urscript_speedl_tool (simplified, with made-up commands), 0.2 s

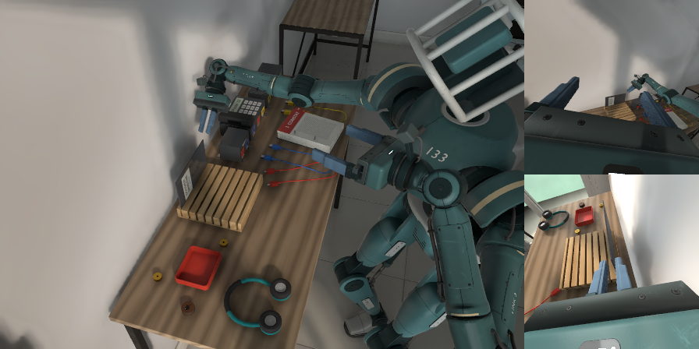R -208 935 1140, -24 58 -78, -95 0 30, 15. L 127 555 630, -77 7 63, 63 17 76, 110. Base. Camera 1112, -1 71 70, 100 2 0

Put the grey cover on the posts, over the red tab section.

right: speedl(in_tool([-0.002, 0.001, 0.075, 0.00, -0.05, 0.00]), a=5)
right: rq_move(221)
left: speedl(in_tool([0.000, 0.000, 0.000, 0.00, 0.00, 0.00]), a=5)
left: rq_move(0)
set_base([0.000, 0.000, 0.00])
